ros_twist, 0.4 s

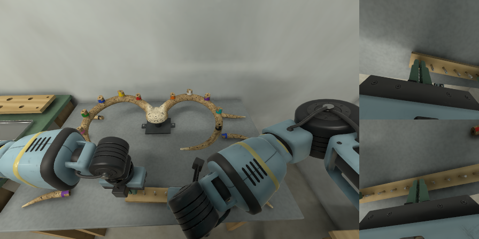R 354 -29 44, 41 -2 -91, -4 -100 1, 4. L 364 152 40, 0 0 -100, -3 -100 0, 4. Base. Head 0 46. Camera 201 0 535, 70 0 -72, 0 -100 0

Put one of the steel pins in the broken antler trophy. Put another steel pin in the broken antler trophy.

right_twist: {linear: {x: 0.023, y: 0.025, z: 0.111}, angular: {x: 0.00, y: 0.00, z: 0.06}}
right_gripper: {position: 0.000}
left_twist: {linear: {x: 0.010, y: 0.018, z: 0.116}, angular: {x: 0.00, y: 0.00, z: 0.07}}
left_gripper: {position: 0.000}
cmd_vel: {linear: {x: 0.000, y: 0.000}, angular: {z: 0.000}}
head: {pan: 0.00, tilt: 0.00}
